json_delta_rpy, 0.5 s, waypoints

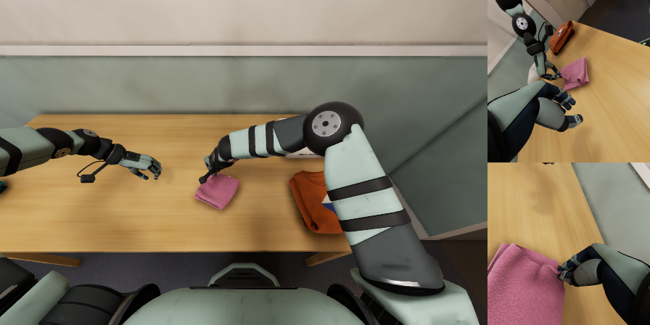R 498 123 75, -4 -2 -100, 80 60 -4, 0, tips 12 33 105, 19 41 105, 1 41 106, -11 39 102. L 442 331 132, 0 1 -100, -18 98 1, 20, tips 12 -23 104, 18 -56 105, 4 -55 105, -11 -56 102. Base. Head 0 52. Camera 130 3 617, 61 0 -79, 0 -100 0

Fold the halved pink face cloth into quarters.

{"right": {"position": {"x": 15.7, "y": 9.1, "z": -20.2}, "rotation": {"roll": -1.0, "pitch": 1.4, "yaw": -4.4}, "thumb": {"thumb_x": 3.0, "thumb_y": 24.5, "thumb_z": -11.2}, "index": {"index_x": -3.2, "index_y": -13.1, "index_z": -6.4}, "middle": {"middle_x": 3.2, "middle_y": -8.2, "middle_z": -4.8}, "ring": {"ring_x": 0.0, "ring_y": 0.8, "ring_z": 0.0}}, "left": {"position": {"x": 0.1, "y": -0.1, "z": 0.0}, "grip": 0.23, "thumb": {"thumb_x": 0.0, "thumb_y": -0.2, "thumb_z": 0.0}, "middle": {"middle_x": 0.0, "middle_y": 0.2, "middle_z": -0.2}, "ring": {"ring_x": 0.0, "ring_y": -0.1, "ring_z": 0.0}}}
